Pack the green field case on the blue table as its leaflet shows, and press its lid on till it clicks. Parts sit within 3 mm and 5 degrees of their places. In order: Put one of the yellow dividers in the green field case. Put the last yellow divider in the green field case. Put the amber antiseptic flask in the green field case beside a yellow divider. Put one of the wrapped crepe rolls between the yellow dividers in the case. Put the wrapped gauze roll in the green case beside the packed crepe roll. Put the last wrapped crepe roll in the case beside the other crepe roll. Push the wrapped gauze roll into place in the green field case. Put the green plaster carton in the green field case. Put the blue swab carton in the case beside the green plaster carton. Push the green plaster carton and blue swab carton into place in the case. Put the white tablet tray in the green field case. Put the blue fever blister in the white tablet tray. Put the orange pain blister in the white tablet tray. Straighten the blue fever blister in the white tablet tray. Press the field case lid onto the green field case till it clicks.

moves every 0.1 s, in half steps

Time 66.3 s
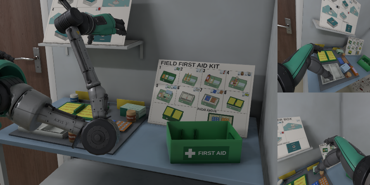C517 R473521503496556583587461530096t515488623i521606624m504606625r487607622l472604602e476581425 L362552537580555475466507406096t515512623i521394624m504394625r487393622l472396602e262593506

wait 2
Ri501500500r500489501l500498501
Ri502500500m501500500r500458494l502476507
Ri502500500m502500500r502437467l506446496
Rm502500500r503449447l507439468
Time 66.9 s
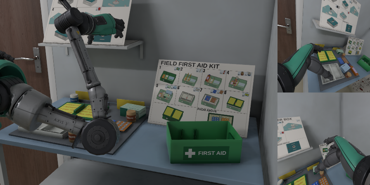C517 R473521503496556583587461530096t515488623i523605624m505606625r488563614l474577609e476581425 L362552537580555475466507406096t515512623i521394624m504394625r487393622l472396602e262593506

Rr502476456l505461455
Rl501489465
Rr500500496l500501484
Ri501498501r500501496
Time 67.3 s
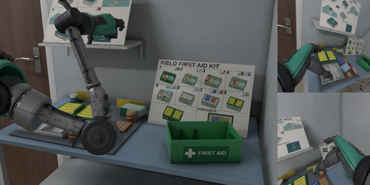C517 R473521503496556583587461530096t515488623i523606624m506606625r490539570l478539563e476581425 L362552537580555475466507406096t515512623i521394624m504394625r487393622l472396602e262593506

R499510513502494499500t500506501i500491501m500494500r500501496l501500497
R499528536505484496500t500511501i500486501m500488500
R498550560507478492500t500511501i500488500m500488500
R494566575508478490500t500512500i500490500m500488500
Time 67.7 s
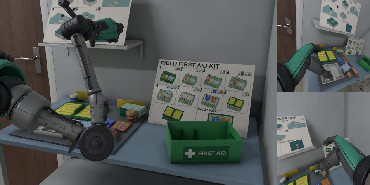C517 R473527509490554584583457537081t515498624i523592626m506596625r490540566l479539560e473588424 L362552537580555475466507406096t515512623i521394624m504394625r487393622l472396602e262594506

R491574583508480488500t500513500i500489500m500488500
R488578585506482489500t500513500i500489500m500488500
R486578585503484488500t500513500i500489500m500488500
R483576584501486488500t500511500i500488500m500488500e491508491
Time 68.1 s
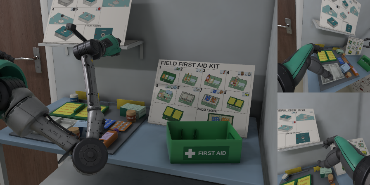C517 R470542527483552584573450546052t515513624i523579626m506581625r490540566l479539560e467597422 L362552537580555475466507406096t515512623i521394624m504394625r487393622l472396602e262594506

R481576585498488490500t500510500i500488500m500488500
R479574586495490489500t500509500i500489500m500488500
R478572587495490489500t500509500i500494500m500495500
R476572588493490490500t500503500i500497500m500495500
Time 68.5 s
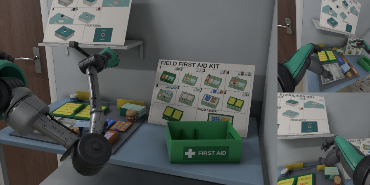C517 R466557544481556581565446553027t515524624i523566626m506567625r490540566l479539560e470594423 L362552537580555475466507406096t515512623i521394624m504394625r487393622l472396602e263594506

R474570588490490492500t500503500
R472568589487490491500t500502499i500497499m500498499l500500499
R470566590485492491500t501512497i499493498m500494498r500501498l500500498
R470564590483494492500t500501500i500499500m500499500r500501500l500500499
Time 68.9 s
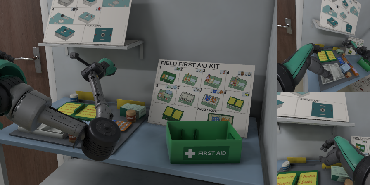C517 R460572562479564574558447562018t515530623i523562625m506564625r490540566l479539559e475587434 L362552537580555475466507406096t515512623i521394624m504394625r487393622l472396602e263594506

R470560590481494493500t501507498i500497499m500496499r500500499l500500499
R467558592480492494500t499496502i501504501m500502501r500500501l500500501
R461554594475492494500
R458550598473492494500
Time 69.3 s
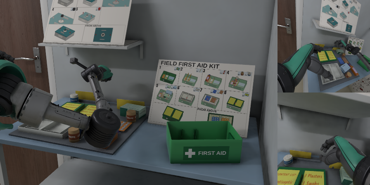C517 R453585580478575562551455573018t515530624i524563625m506563625r490540566l478539559e472589454 L362552537580555475466507406096t515512623i521394624m504394625r487393622l472396602e263594506

R455544599472492495500t500499500
R452542598468492497500
R448536598465492496500
R448530598463492497500
